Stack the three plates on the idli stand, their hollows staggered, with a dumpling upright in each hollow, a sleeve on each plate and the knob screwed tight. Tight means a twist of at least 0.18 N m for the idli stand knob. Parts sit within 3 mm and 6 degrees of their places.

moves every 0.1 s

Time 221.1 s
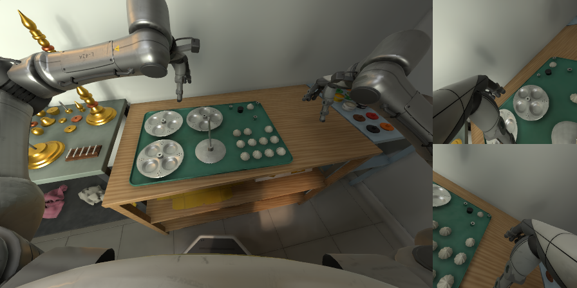C551 R595583359500600500502500600104t509490633i525612635m507613635r489613631e648577277 L477570368500600500498500400104t509510633i525388635m506387635r489387631e393543319

R499499499 L499499499
Li499500500m500502500
Li497500500m499521498r499511501
Li494500500m498547484r499545493
Li493500500m500558458r500563468
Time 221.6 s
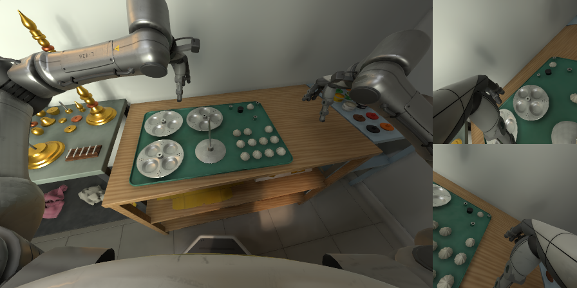C551 R595583359500600500502500600104t509490633i525612635m507613635r489613631e648577277 L477570368500600500498500400088t509510633i520388635m505424626r487418629e393543319

Lm501541454r501553444
Lm502517467r502524450
hold
Lm500501493r500500492
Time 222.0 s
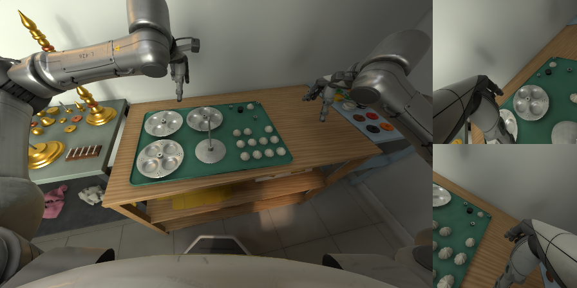C551 R595583359500600500502500600104t509490633i525612635m507613635r489613631e648577277 L477570368500600500498500400073t509510633i517389635m507453584r489457573e393543319

Lm500500495r500500497
Ri499500500m500498500 Lr500500499
Ri497500500m499479498r500489501
Ri494500500m498453484r499455493
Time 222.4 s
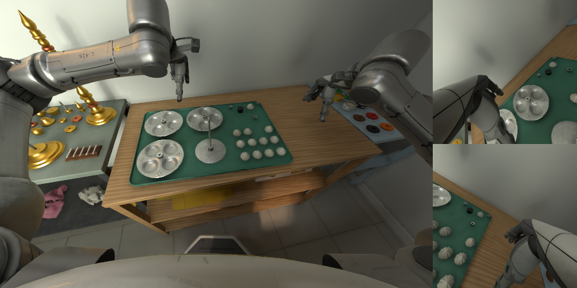C551 R595583359500600500502500600100t509490633i523612635m506599634r489606632e648577277 L477570368500600500498500400073t509510633i517389635m507453580r489457571e393543319

Ri493500499m500442458r499437468
Rm501459454r500447443
Rm502483467r500476450
Rr501495477
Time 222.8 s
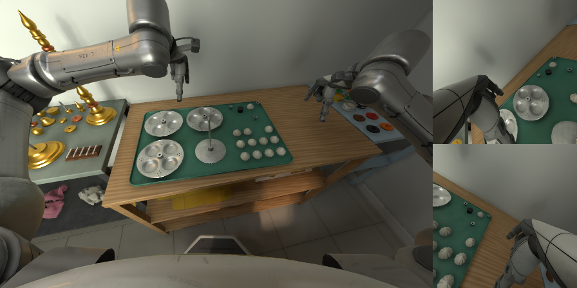C551 R595583359500600500502500600074t509490633i517612634m506548586r488543576e648577277 L477570368500600500498500400073t509510633i517389635m507453580r489457572e393543319

Rm500499493r502499493
Rm500500495r501500497
hold
hold
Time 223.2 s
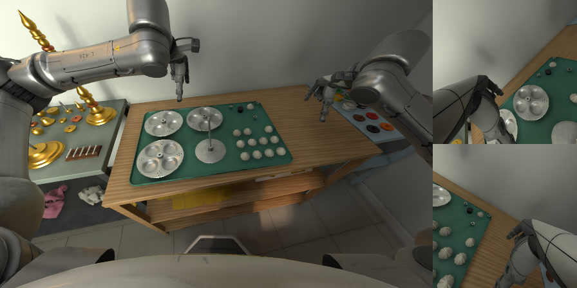C551 R595583359500600500502500600074t509490633i517612634m507547580r489543572e648577277 L477570368500600500498500400073t509510633i517389635m507453580r489457572e393543319

hold
hold
hold
hold
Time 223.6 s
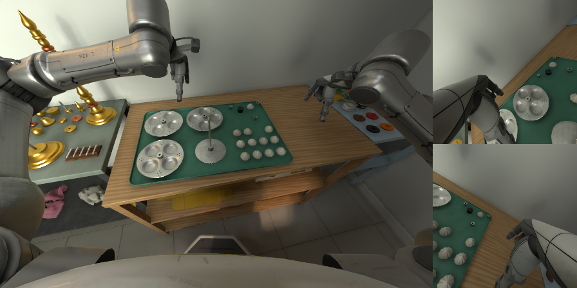C551 R595583359500600500502500600074t509490633i517612634m507547580r489543572e648577277 L477570368500600500498500400073t509510633i517389635m507453580r489457572e393543319

hold
hold
hold
hold
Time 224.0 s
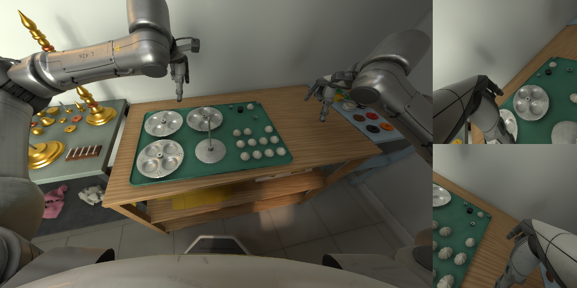C551 R595583359500600500502500600074t509490633i517612634m507547580r489543572e648577277 L477570368500600500498500400073t509510633i517389635m507453580r489457572e393543319

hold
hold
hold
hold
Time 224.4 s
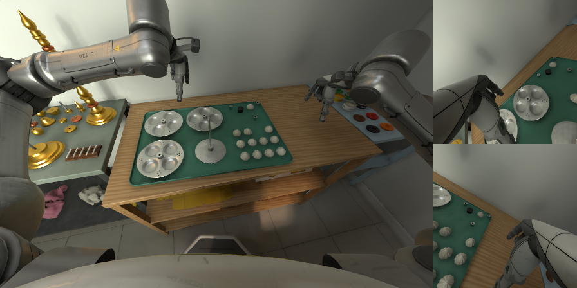C551 R595583359500600500502500600074t509490633i517612634m507547580r489543572e648577277 L477570368500600500498500400073t509510633i517389635m507453580r489457572e393543319

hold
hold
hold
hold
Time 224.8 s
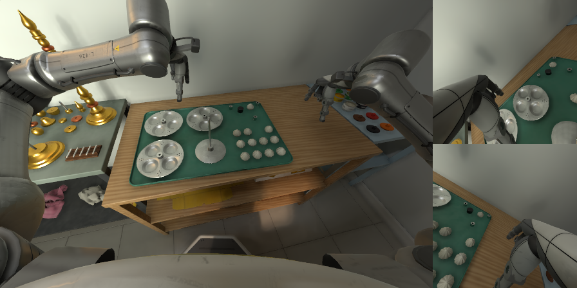C551 R595583359500600500502500600074t509490633i517612634m507547580r489543572e648577277 L477570368500600500498500400073t509510633i517389635m507453580r489457572e393543319

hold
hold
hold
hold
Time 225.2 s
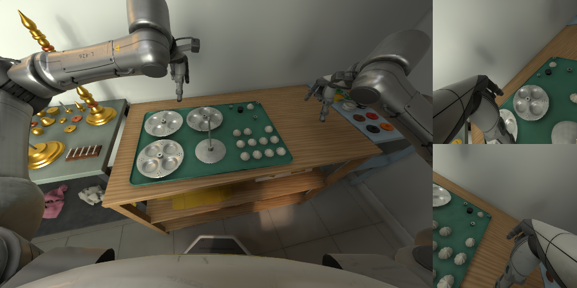C551 R595583359500600500502500600074t509490633i517612634m507547580r489543572e648577277 L477570368500600500498500400073t509510633i517389635m507453580r489457572e393543319

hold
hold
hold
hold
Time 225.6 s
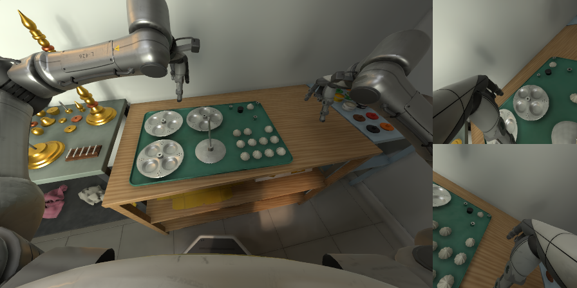C551 R595583359500600500502500600074t509490633i517612634m507547580r489543572e648577277 L477570368500600500498500400073t509510633i517389635m507453580r489457572e393543319

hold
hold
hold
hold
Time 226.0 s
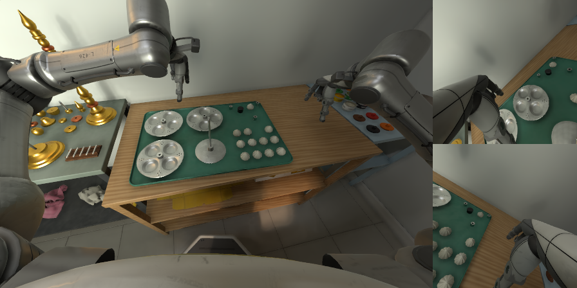C551 R595583359500600500502500600074t509490633i517612634m507547580r489543572e648577277 L477570368500600500498500400073t509510633i517389635m507453580r489457572e393543319

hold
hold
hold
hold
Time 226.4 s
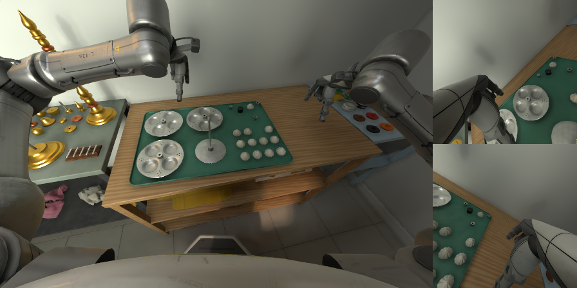C551 R595583359500600500502500600074t509490633i517612634m507547580r489543572e648577277 L477570368500600500498500400073t509510633i517389635m507453580r489457572e393543319

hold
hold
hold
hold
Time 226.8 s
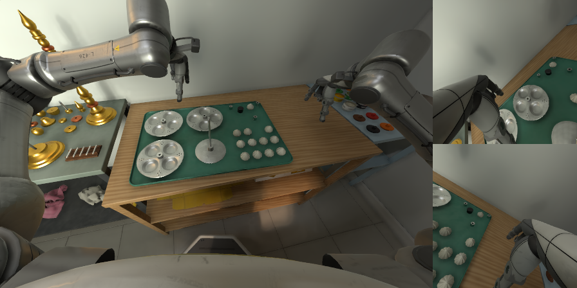C551 R595583359500600500502500600074t509490633i517612634m507547580r489543572e648577277 L477570368500600500498500400073t509510633i517389635m507453580r489457572e393543319

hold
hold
R494499498t501505501i500492502 L495500502t501495501i500503501
R487500498500498499500t501508501i499488502 L489501506500501499500t501492501i499506501
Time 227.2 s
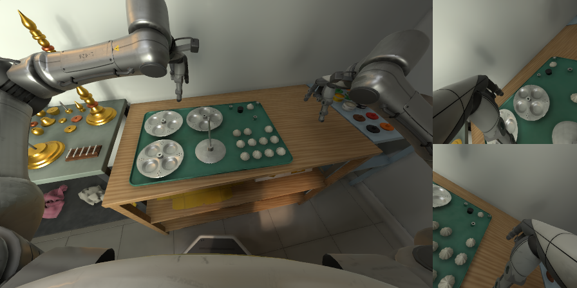C551 R593583359500600500502500600069t509493634i517608635m507547580r489543572e648577278 L476570369500600500498500400069t509507634i517391635m507453580r489457572e393543319

R477505498500493498500t502510500i500486501 L478506512500504497500t502490500i500509500
R471511498500489496500t502510500i500488500 L469513517500507495500t502490500i500510500
R468517498501485495500t502510500i500490500 L463522519500511493500t502490500i500509499
R469521498501483495500t502510500i500491500 L462529520499513491500t502490500i500509500
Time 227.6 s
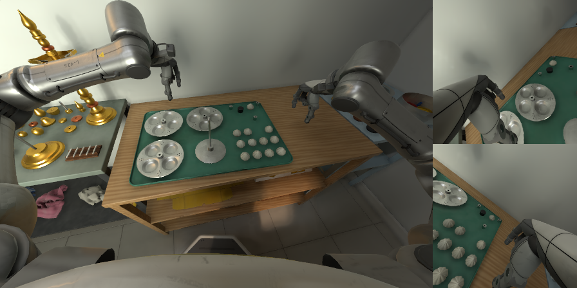C551 R583589358506600501485500599048t511506634i516592636m507547580r489543572e645579282 L465576376507600498486499401050t511494634i517404635m507453580r489457572e383548311

R472525497501482495500t502510500i500490500 L464535518499514490500t502489500i500510500
R474527498501482495500t502511500i500490500 L466539517499514490500t502489500i500511500
R476529498502482495500t502510500i500495500 L468542515498514491500t502490500i500511500
R478530498503482495500t500499500 L470543514498514491500t502491500i500506500
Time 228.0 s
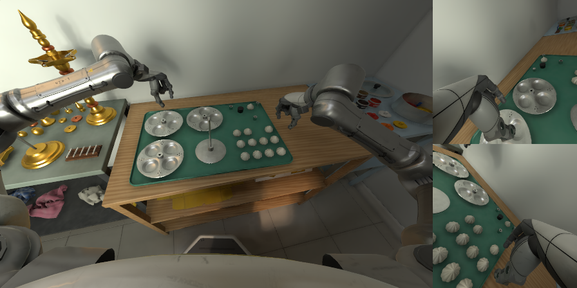C551 R573600358513599505460500592031t513518634i517582636m507547580r489543572e642585284 L452593383519598492466499406030t513481634i517417636m507453580r489457572e373557300

R479531497503482496500t500502500i500494499m500500498r500501498 L471544514497514491500i500505500
R480531497503483496500t500498500i500498500m500499500r500500499 L472543514497513491500t500500501i500504500
R481531497503483496500t501503500m500500501 L474542514496513492500t500499500
R482529498503483496500t500501500i500501500r500500501 L475540513496513493500i500503500
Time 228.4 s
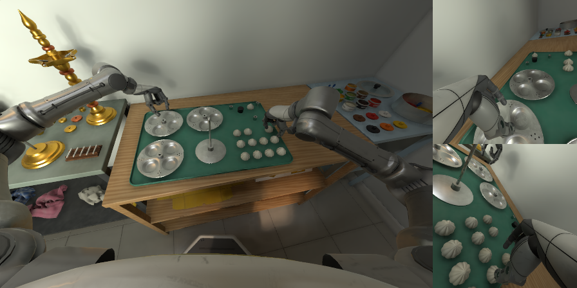C551 R564613358517598513438500579030t513518634i517580636m507547580r489543571e639592283 L441611388529594482448500414025t514478634i517421636m507453580r489457572e372566297

R485524498503486497500t500506499i500495499m500500499r500500499 L479533512497511494500t500493499i500507499m500500498r500500497
R488519498502489498500t500501500i500501500m500500501r500500501 L484525509498508496500t500499500i500501500m500500501r501500500
R492513497502492499500t500501500i499500500m500500501 L489517505499506498500i499499500m500500501
R496507498501495500500t500500501i500503500m500500501r500500501 L494510502499504499500r500500501
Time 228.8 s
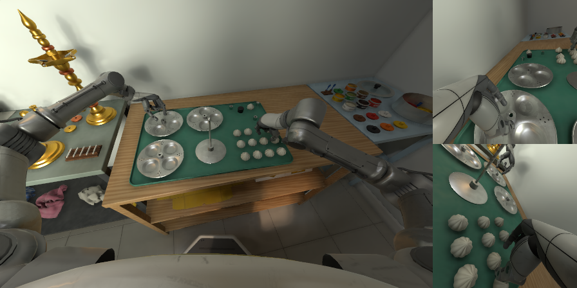C551 R560621357518597519428500569028t514520634i516580635m507547581r489543572e638596281 L435621392532592476439500421022t514476634i516423635m507453580r490457571e377572300

R499503498i500501500 L498504500
R500500499500500500500t500501500 L499500500
L500499499500500500500
hold
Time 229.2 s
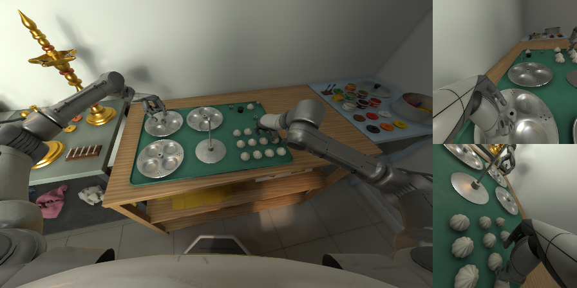C551 R559621357518597519427500568027t514521634i517581635m507547581r489543572e637596281 L434622392532591475438500421023t514476634i516423635m507453580r489457571e377573301

hold
hold
hold
L500498499
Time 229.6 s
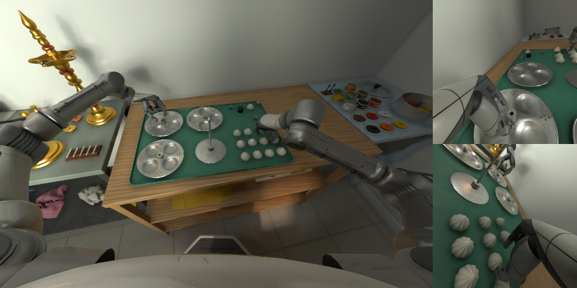C551 R559621357518597519427500568027t514521634i517581635m507547581r489543572e637596281 L434622392532591475438500421023t514476634i516423635m507453580r489457571e377573301

R501499498
L500498499
hold
hold
